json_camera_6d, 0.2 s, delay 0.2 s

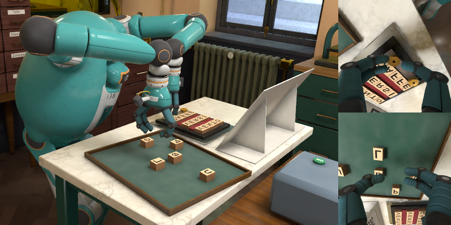R -41 63 1099, -6 94 34, -78 -26 57, 38, tips 0 -28 129, 12 26 131, -12 26 131. L 2 2 1393, -5 93 35, -16 -36 92, 25, tips 0 22 129, 12 -19 131, -12 -21 131. Base. Camera 523, 6 -94 -34
{"right": {"position": [-0.041, 0.063, 1.099], "rotation": [-0.625, 0.233, -0.745, -0.778, -0.257, 0.573], "gripper": 0.038, "thumb": [0.000, -0.028, 0.129], "index": [0.012, 0.026, 0.131], "middle": [-0.012, 0.026, 0.131]}, "left": {"position": [0.002, 0.002, 1.393], "rotation": [-0.985, 0.008, -0.172, -0.163, -0.357, 0.920], "gripper": 0.025, "thumb": [0.000, 0.022, 0.129], "index": [0.012, -0.019, 0.131], "middle": [-0.012, -0.021, 0.131]}, "base": [0.000, 0.000, 0.000]}

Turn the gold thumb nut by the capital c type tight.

{"right": {"position": [-0.041, 0.063, 1.099], "rotation": [-0.625, 0.233, -0.745, -0.778, -0.257, 0.573], "gripper": 0.038, "thumb": [0.000, -0.028, 0.129], "index": [0.012, 0.026, 0.131], "middle": [-0.012, 0.027, 0.131]}, "left": {"position": [0.040, -0.046, 1.424], "rotation": [-0.919, 0.091, -0.382, -0.389, -0.345, 0.854], "gripper": 0.032, "thumb": [0.000, 0.025, 0.129], "index": [0.012, -0.024, 0.131], "middle": [-0.012, -0.023, 0.130]}, "base": [0.000, 0.000, 0.000]}
